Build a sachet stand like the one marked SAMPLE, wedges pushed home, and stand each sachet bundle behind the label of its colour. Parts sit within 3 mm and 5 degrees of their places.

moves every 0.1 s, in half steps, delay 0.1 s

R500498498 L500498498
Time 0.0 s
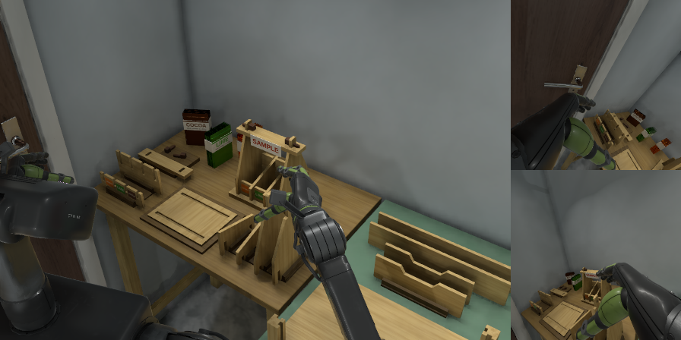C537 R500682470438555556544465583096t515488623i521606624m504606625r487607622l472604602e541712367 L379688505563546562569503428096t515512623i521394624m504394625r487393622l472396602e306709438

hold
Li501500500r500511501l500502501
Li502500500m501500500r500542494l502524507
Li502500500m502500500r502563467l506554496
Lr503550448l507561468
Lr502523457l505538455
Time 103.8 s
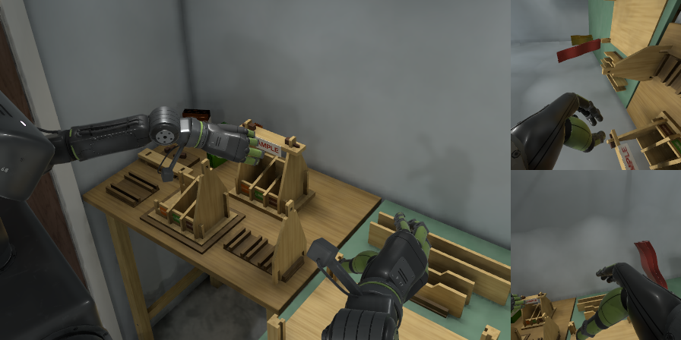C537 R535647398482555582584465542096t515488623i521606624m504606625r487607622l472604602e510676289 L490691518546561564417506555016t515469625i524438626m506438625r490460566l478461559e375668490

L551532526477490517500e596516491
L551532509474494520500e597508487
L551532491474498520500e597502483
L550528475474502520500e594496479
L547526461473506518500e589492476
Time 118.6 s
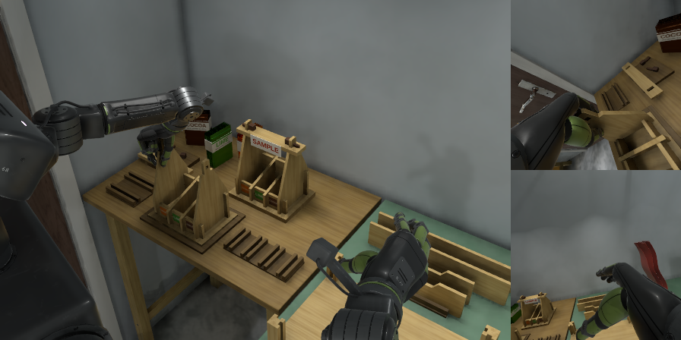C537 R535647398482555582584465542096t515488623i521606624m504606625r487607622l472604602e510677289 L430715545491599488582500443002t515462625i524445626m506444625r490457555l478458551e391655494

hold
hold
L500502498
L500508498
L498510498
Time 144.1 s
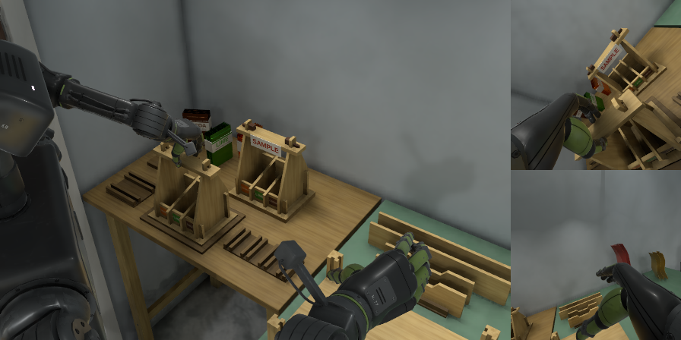C537 R535647391504555584592465519096t515488623i521606624m504606625r487607622l472604602e482677293 L448706537485596523437508423036t515480624i523428625m506432625r490457556l478458551e366640522

Li500493500r500504504l501503503
Lt500504500r500501505l501502505
Lr500501503l500501503
Lt500499500m500500501r499499505l500500502
Li501500500l500500502
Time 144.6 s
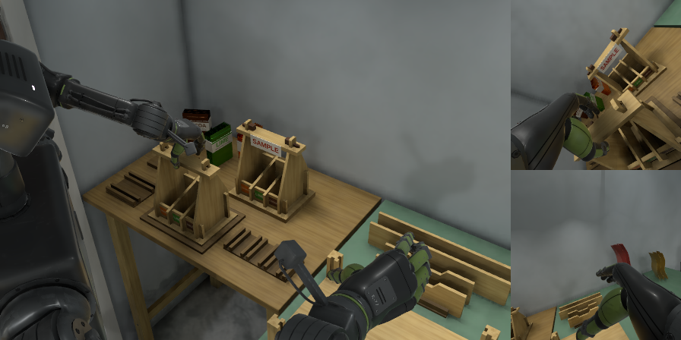C537 R535647391504555583592465519096t515488623i521606624m504606625r487607622l472604602e482677293 L448706537485596523437508423053t515487624i523420625m506420625r490459560l479461555e366640522

L499490496
L502476491r500500502l501500502
L504462489
L505456487498500500500l500500502
L504464489r500501501
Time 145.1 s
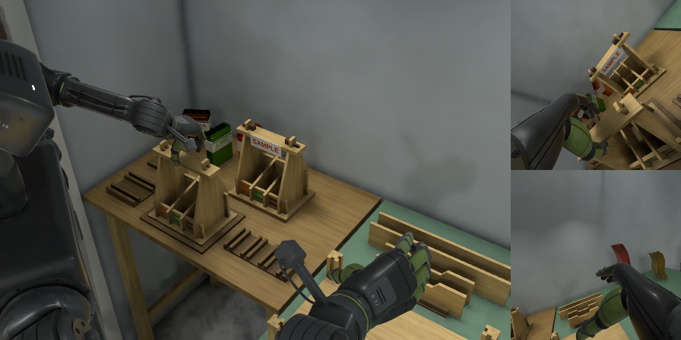C537 R535647391504555583592465519096t515488623i521606624m504606625r487607622l472604602e482677293 L449701535485596523437509423052t515487624i524420625m506420626r490459565l479461558e366640522

L501480494l500500501
hold
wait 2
L500498498
hold
Lt500503500i499496501m500504498
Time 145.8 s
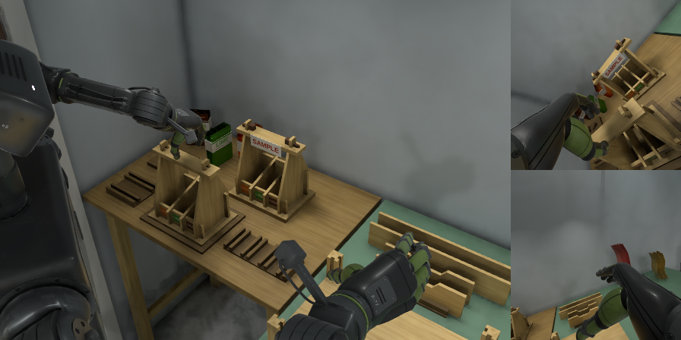C537 R535647391504555584592465519096t515488623i521606624m504606625r487607622l472604602e482677293 L450697534484596522437508423052t515487624i524420625m506420626r490460566l478461559e367640522

Lt500511501i496488501m499521487
Lt500519500i494483500m499533469
Lt500521498i494483498m500529460
Lt501515498i495487498m501515468
Lt500508498i497492498
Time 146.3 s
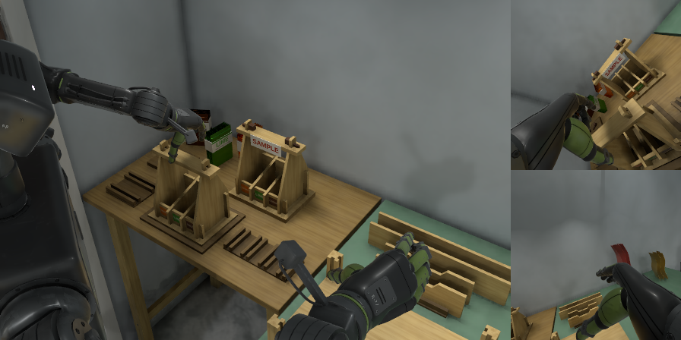C537 R535647391504555584592465519096t515488623i521606624m504606625r487607622l472604602e482677293 L450697534484596522437508423065t515507624i518400625m505455588r490460566l478461559e367640522

Lm501502493
Lm500500495
Lm500499496
hold
L498492498503500497500t500485502i499516502
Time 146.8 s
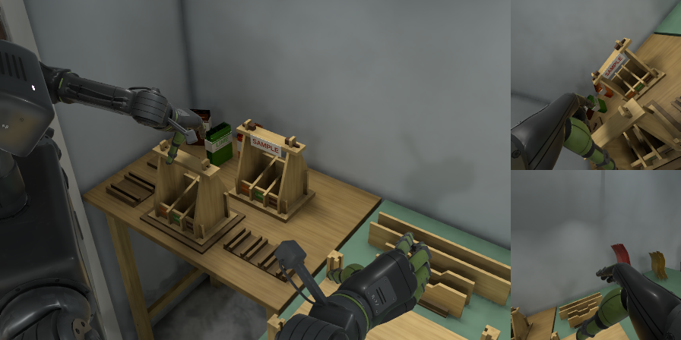C537 R535647391504555584592465519096t515488623i521606624m504606625r487607622l472604602e482677293 L450697534484596522437508423072t515513623i515394624m506457575r490460566l478461559e367640522

L496480501508498492500t500484502i499518502
L492466508513496485500i500515501
L489454523518494478500i500510500
L483450545520492471500i500511500
L477456571518490471500t500499498i500511500
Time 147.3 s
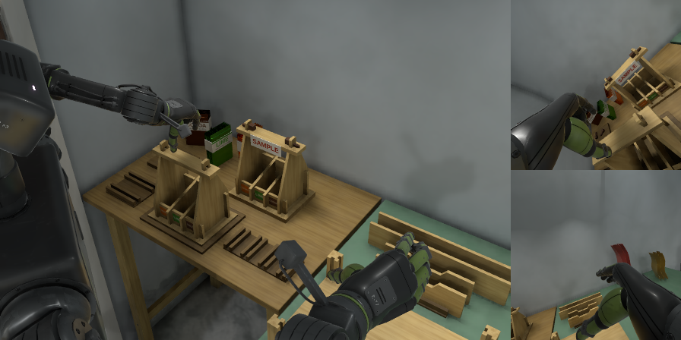C537 R535647391504555584592465519096t515488623i521606624m504606625r487607622l472604602e482677293 L449689539496594533442524422044t515495626i515416626m506456575r490460566l478461559e362636520

L472468588513490475500t500493499i500511500
L473482600507490478500t500490500i500511500
L474500604502490481500t500489500i500507500
L474514604499490486500t500489500i500505500
L473526602494490489500t500490500
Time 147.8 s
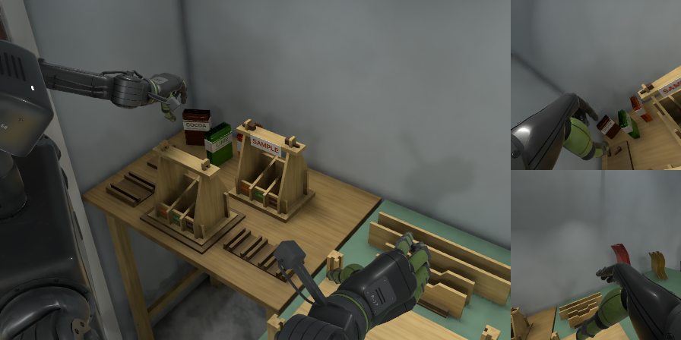C537 R535647391504555584592465519096t515488623i521606624m504606625r487607622l472604602e482677293 L443685564512591540456541420026t515485625i515431626m506456575r490460566l478461559e353628514

L476540595490490492500t500497500
L479550591489490496500t501496499i501507498m500500499r500500499
L482562584485490499500t500497500i500500499r501500500
L486572577482490500500t500495499i500503499
L488582566480492502500t501490498i501508498m500500498r500500498l501499498
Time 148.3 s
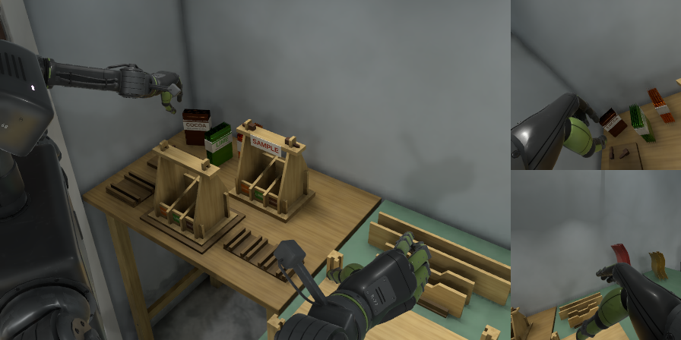C537 R535647391504555583592465519096t515488623i521606624m504606625r487607622l472604602e482677293 L437698589513594530466533412016t515476624i515435625m506456574r490460566l478461559e358632518

L490590556480492504500t501485496i502515496m500500497r499500497
L493596544479490507500t499501501i499495501m500500501r499500501l500500501
L497600533477492509500t499506502r500500502
L499602525477492509500
L501594514479492509500
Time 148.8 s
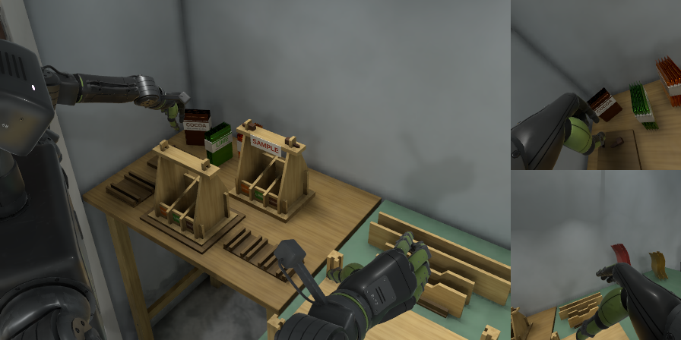C537 R535647391504555583592465519096t515488623i521606624m504606625r487607622l472604602e482677293 L434724603506599511472512405011t515472624i515435625m506456574r490460566l478461560e373647524

L501578506483494508500
L502554500489498506500e551534499
L502526498
hold
hold
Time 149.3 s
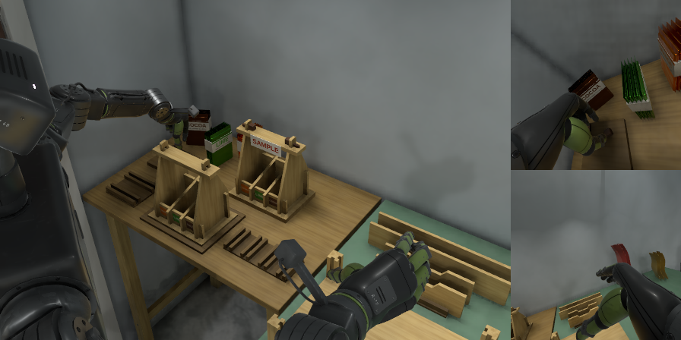C537 R535647391504555583592465519096t515488623i521606624m504606625r487607622l472604602e482676292 L434740604500600501475501403014t515474624i515433625m506456574r490460566l478461560e387659524

hold
L500498498498498500500
hold
L500496498500500500500
L497502497
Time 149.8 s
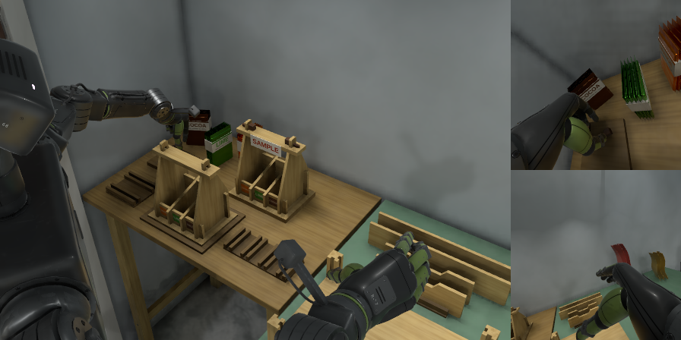C537 R535647391504555583592465519096t515488623i521606624m504606625r487607622l472604602e482676292 L435740604500600500476500403014t515474624i515433625m506456574r490460566l478461560e388660524

L495514495500502500500
L495526495498502498500
L495530497498502500500
L498530498
L500528498
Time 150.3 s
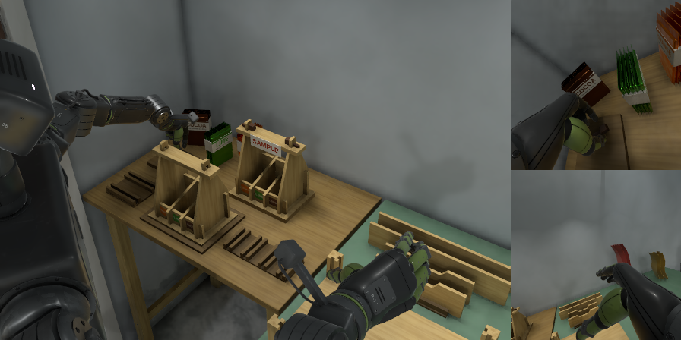C537 R535647391504555583592465519096t515488623i521606624m504606625r487607622l472604602e482676292 L433747604500600499474499403014t515474624i515433625m506456574r490460566l478461560e390663524

L500520498
L500508498
L500500498
hold
hold
hold
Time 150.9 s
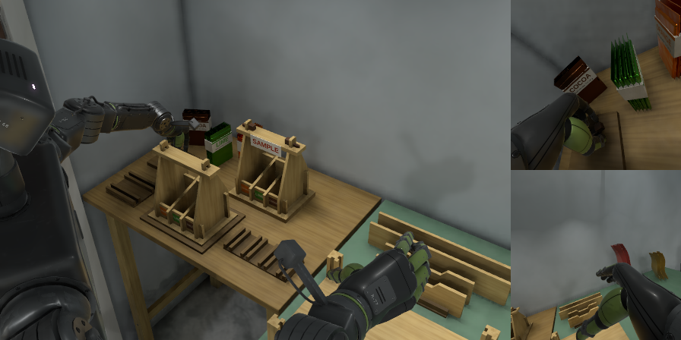C537 R535647391504555583592465519096t515488623i521606624m504606625r487607622l472604602e482676292 L434751604500600499474499403014t515474624i515433625m506456574r490460566l478461560e393667522

Lt500495500i500504500
hold
Lt500495500i500505500
Lt500496500i501505500
Lt500496500i501505500
Lt500496500i501505500
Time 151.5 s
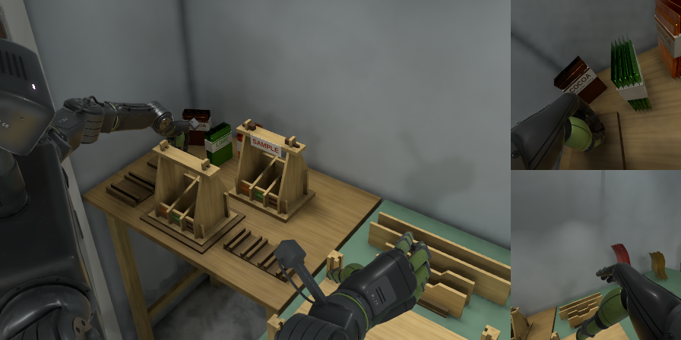C537 R535647391504555583592465519096t515488623i521606624m504606625r487607622l472604602e482676292 L434751604500600499474499403005t515468624i516439625m506456574r490460566l478461560e393667522

Lt500499500i500501500
Lt500496498i500505498m500500499r500500499l501500499
Lt501491497i501509497m500500497r500500497l501500497
Lt501489496i502511496
Lm500500497r500500497l501500497
Lt501489497m500500497r500500497l501500497
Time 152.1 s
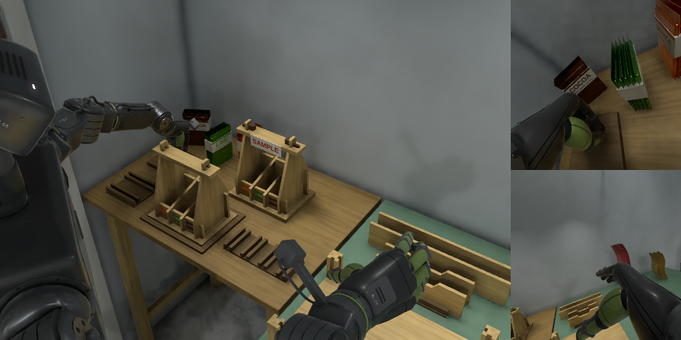C537 R535647391504555583592465519096t515488623i521606624m504606625r487607622l472604602e482676292 L434751604500600499474499403002t515466624i516442625m506456572r490460564l479461557e393667522

Lm500500497
Lm500500497r500500497l500500498
L500490498m500500497l500500498
L498474498m500500497r500499497l500500498
L497462497
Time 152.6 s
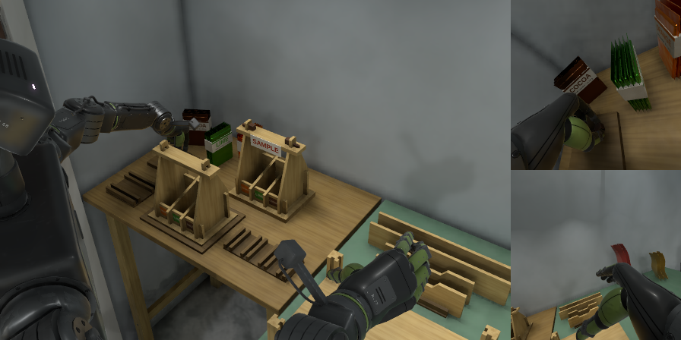C537 R535647391504555583592465519096t515488623i521606624m504606625r487607622l472604602e482676292 L434750604500600499474499403002t515466624i516442625m506456567r490460560l479461554e393666523

L497458497m500500497l500499499
L499464496r499499498l500499499
L500478498
L500490498m500499499r500499499l500499499
hold
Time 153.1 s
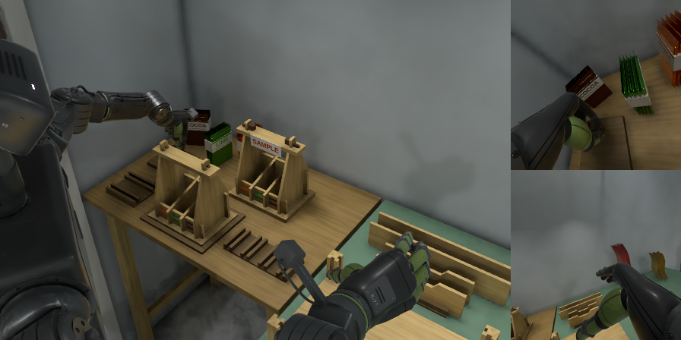C537 R535647391504555583592465519096t515488623i521606624m504606625r487607622l472604602e482676292 L433742604500600499474499403002t515466624i516442625m507456564r490458557l479460552e388661524

L500496498500500498500m500499499r500498499l500499499
hold
hold
L499474496500502500500
L499446494500504500500
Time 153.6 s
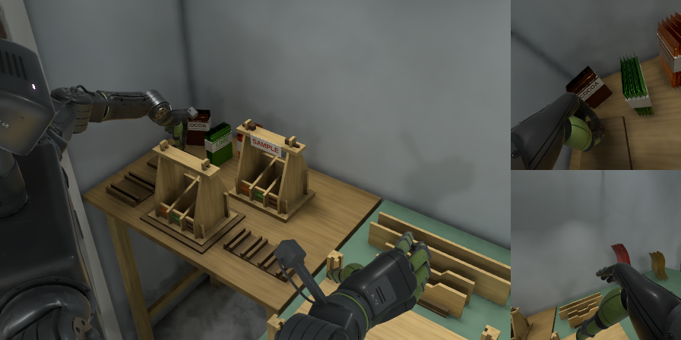C537 R535647391504555583592465519096t515488623i521606624m504606625r487607622l472604602e482676292 L434742604501600499474499403003t515466624i516442625m507455563r490457556l478458551e387661524

L498418490500504500500
L500402482500506498500
L500396473498508498500
L503398467498508498500
L505402458498508498500
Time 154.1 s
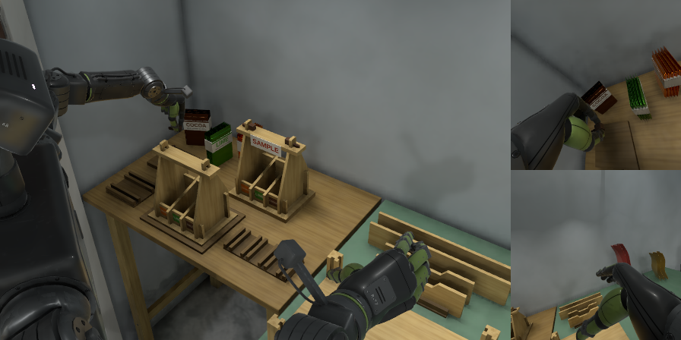C537 R535647391504555583592465519096t515488623i521606624m504606625r487607622l472604602e482676292 L434721601501600498470499405002t515466624i516442625m507455563r490457556l478458551e376649524

L505406448498508498500
L507414437497508497500
L509420428499510496500
L510432418500510498500e453474480
L511442410498510498500e458478478
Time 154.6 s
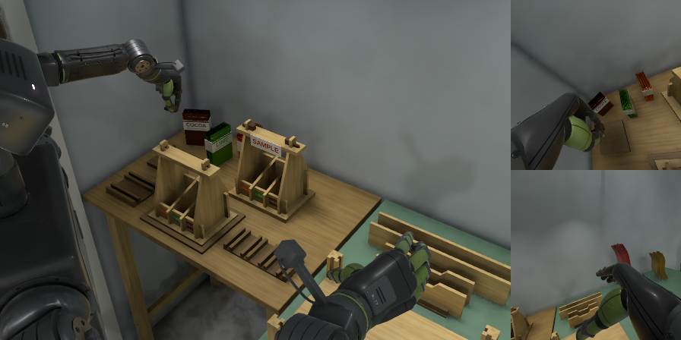C537 R535647391504555583592465519096t515488623i521606624m504606625r487607622l472604602e482676292 L436697587503600498462499407002t515466624i516442625m507455563r490457556l478458551e363637520

L511456403497512497500
L512470399497512497500
L514486397497512497500
L516502396498514498500
L515526400498516498500
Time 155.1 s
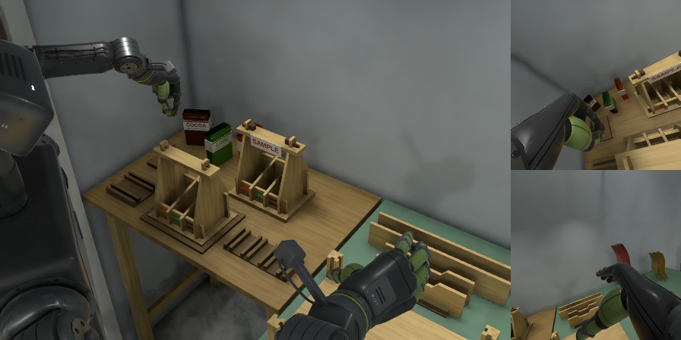C537 R535647391504555584592465519096t515488623i521606624m504606625r487607622l472604602e482677293 L439687561505600497453500412002t515466624i516442625m507455563r490457556l478458551e352630514

L511544412497516497500
L507554439497514497500
L505554466499512496500
L503536485
hold
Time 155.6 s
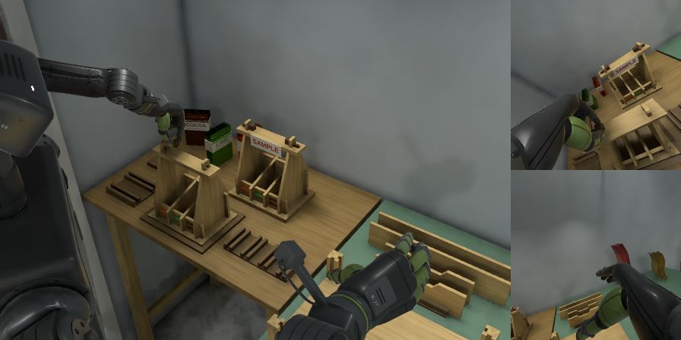C537 R535647391504555584592465519096t515488623i521606624m504606625r487607622l472604602e482677293 L442698542507600496442501419002t515466624i516442625m507455563r490457556l478458551e350628513

L498500498t502489497
hold
hold
hold
hold
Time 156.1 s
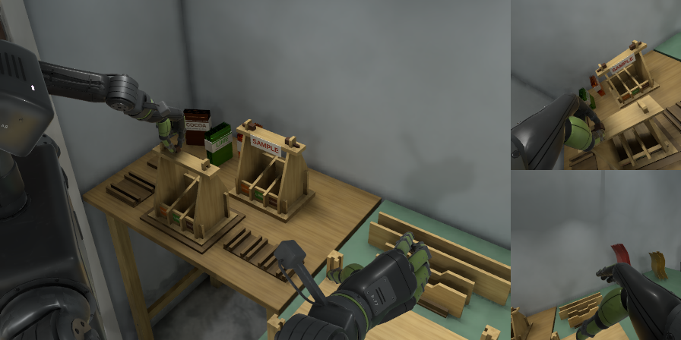C537 R535647391504555583592465519096t515488623i521606624m504606625r487607622l472604602e482677293 L442700541507600495441500419002t516466624i516441625m507455563r490457556l478458551e351628513

hold
L500500500
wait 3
L496502501500504500500
L494508501500508500500
L494510501
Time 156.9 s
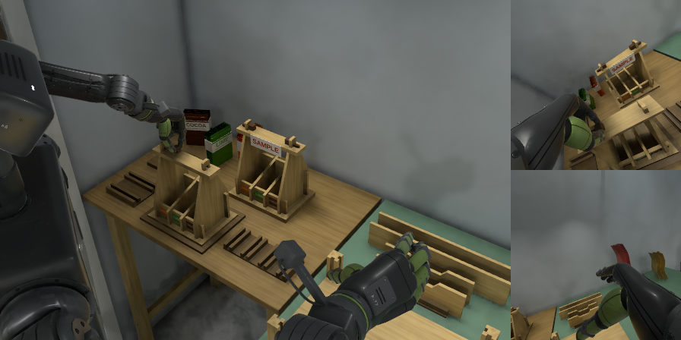C537 R535647391504555584592465519096t515488623i521606624m504606625r487607622l472604602e482677293 L442701542507600495440500420002t516466624i516441625m507455563r490457556l478458551e351628513

L498510498
L500506498
hold
hold
L500500498
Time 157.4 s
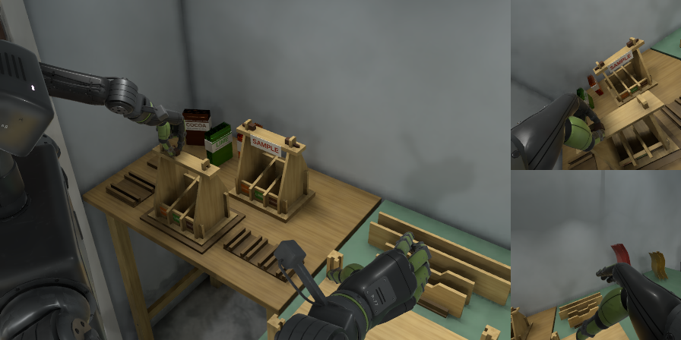C537 R535647391504555583592465519096t515488623i521606624m504606625r487607622l472604602e482677293 L441703542507600495438500421002t516466624i516441625m507455563r490457556l478458551e351628513

L500502498
hold
hold
L496500501
L494498501
L493498504
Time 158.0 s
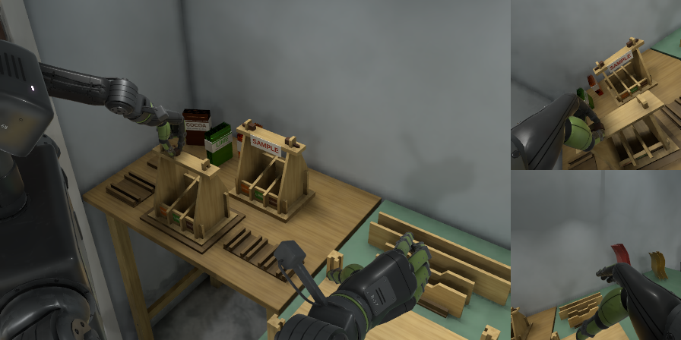C537 R535647391504555584592465519096t515488623i521606624m504606625r487607622l472604602e482677293 L441703542507600495438501421002t516465624i516441625m507455563r490457556l478458551e351628513

L493498504
L491498504
L491498504
L491498506
L493498506
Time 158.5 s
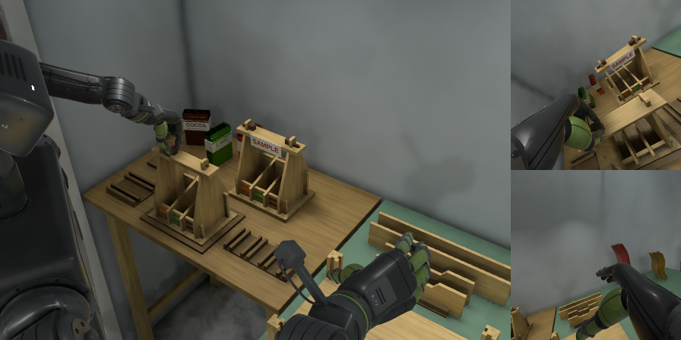C537 R535647391504555584592465519096t515488623i521606624m504606625r487607622l472604602e482677293 L439703543507600495438500421002t516465624i516441625m507455563r490457556l478458551e350627512

L495498503
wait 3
Lt501495499i501505499
Lt501500500i500501500
Lt500502500i500498500
Lt500504500i500496500
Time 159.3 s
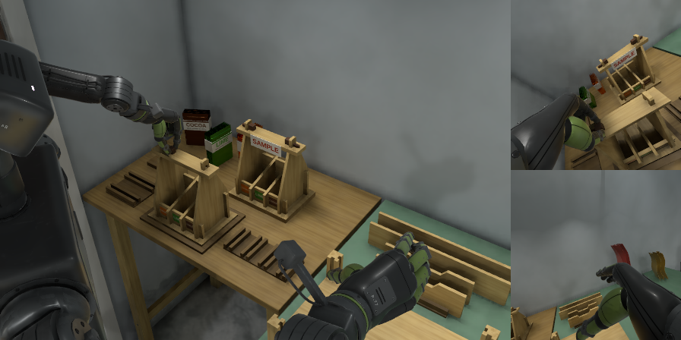C537 R535647391504555584592465519096t515488623i521606624m504606625r487607622l472604602e482677293 L438703544507600495438500421003t516466624i516441626m507455563r490457556l478458551e349627512

Lt500504500
Lm500500501
Li499498500m500500502r500501502l500501501
Li499498500m500501506r500502506l501502505
Lt499501500m500503506r500502504l500501504
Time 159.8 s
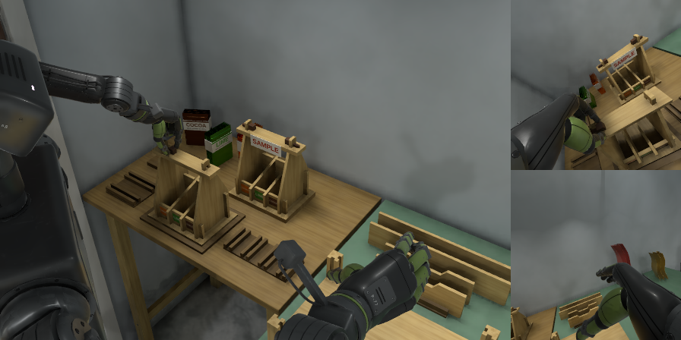C537 R535647391504555583592465519096t515488623i521606624m504606625r487607622l472604602e482677293 L438703544507600495438500421010t516471624i516436626m507455563r490457556l478459551e349627512

Lm500501507r500502506l501501506
L503498495m500499504r500501505
L510496490m499499504r500501505l501501504
L517494484r500500502l500500502
L518494482m500500502r500500501
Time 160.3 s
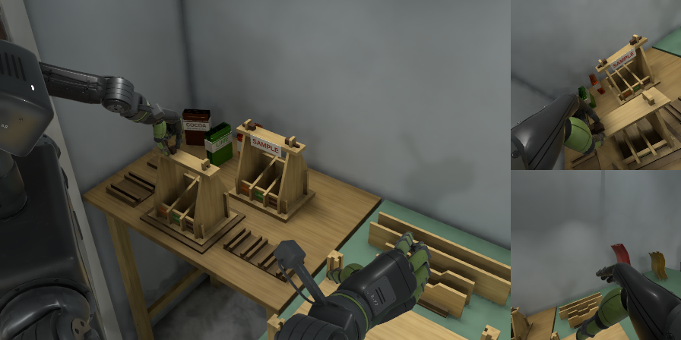C537 R535647391504555583592465519096t515488623i521606624m504606625r487607622l472604602e482677293 L439703543507600495438500421011t515471624i516435626m506456572r490460565l479461558e350627512

L512496481m500500501
L500498480
L489498480e488500492
L484498483
L484498491
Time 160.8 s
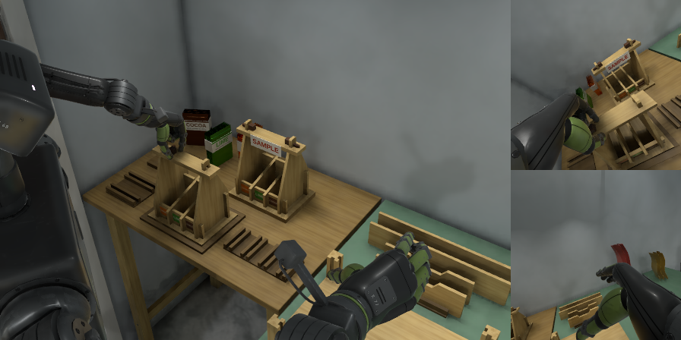C537 R535647391504555583592465519096t515488623i521606624m504606625r487607622l472604602e482677293 L441703539507600495438500421011t515471624i516435626m506456574r490460566l479461559e350628512

L485498499
L487498505
L488498509
L488498509
L487498507i499500500
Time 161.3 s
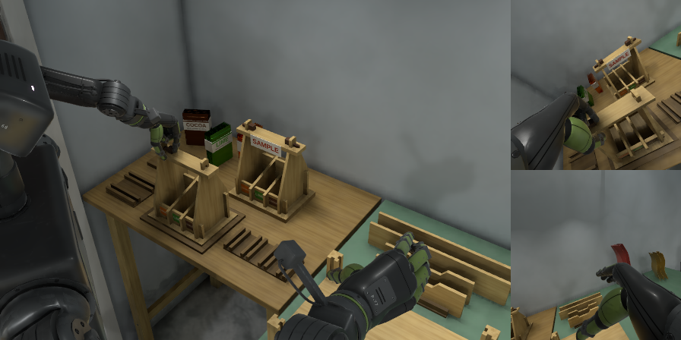C537 R535647391504555584592465519096t515488623i521606624m504606625r487607622l472604602e482677293 L437702539507600495438500421011t515471624i516435626m506456574r490460566l479461559e347626510

L487500507
L488500509
L490498508
L493498504
L498498498
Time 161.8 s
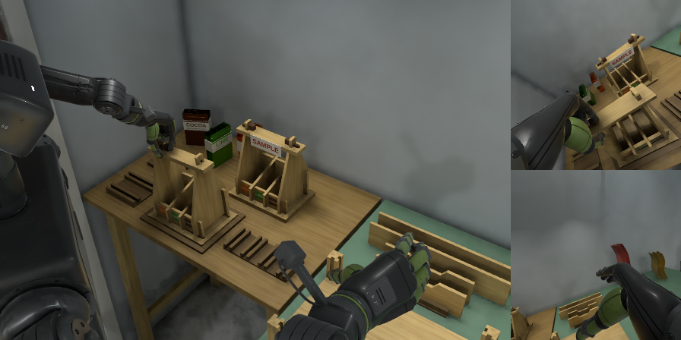C537 R535647391504555584592465519096t515488623i521606624m504606625r487607622l472604602e482677293 L435702541507600495438500421011t515471624i515435626m506456574r490460566l479461559e346625509

L505498495
L510486492
L512470489
L510456490i499499499
L508448490
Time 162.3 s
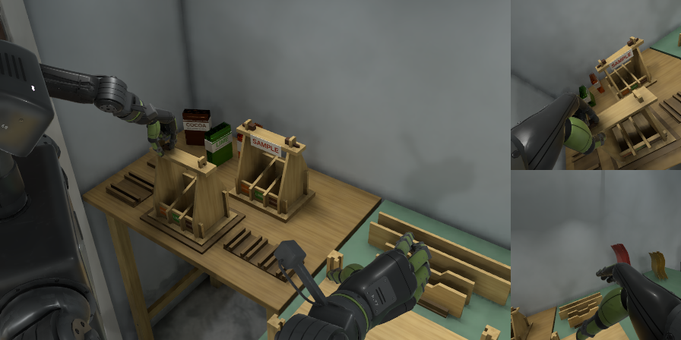C537 R535647391504555583592465519096t515488623i521606624m504606625r487607622l472604602e482677293 L436700540507600495438500421011t515471624i515435626m506456574r490460566l479461559e346625509

L507456492
L503478495i500500501
L502492498
hold
hold
